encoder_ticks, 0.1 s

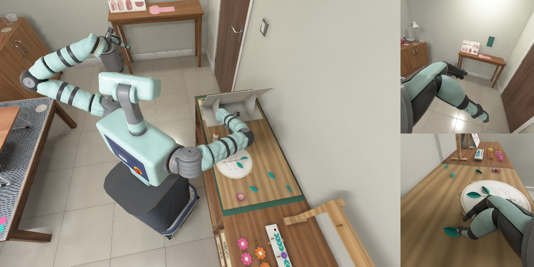R joints 77 41 -92 82 114 -133 -89, 509 -288 58, 50 -44 -75, -79 -58 -19, 7, tips 13 25 104, 13 53 105, 5 37 62. L joints 76 143 -26 136 -110 86 -73, 330 388 539, 80 -17 -57, -21 -98 0, 81, tips 13 10 103, 18 -89 104, 3 -89 105. Torso joints 266. Base. Camera -171 -441 1065, 45 31 -83, 59 -81 1
2920,2520,1006,2983,3343,537,1030,7,13,25,104,13,53,105,5,37,62,2918,3677,1747,3600,791,3029,1220,81,13,10,103,18,-89,104,3,-89,105,266,0,0,2048

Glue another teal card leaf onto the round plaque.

2912,2518,1012,2971,3328,543,1017,7,13,26,104,13,53,105,5,37,62,2917,3677,1748,3600,791,3029,1220,81,13,10,103,18,-89,104,3,-89,105,266,0,0,2048
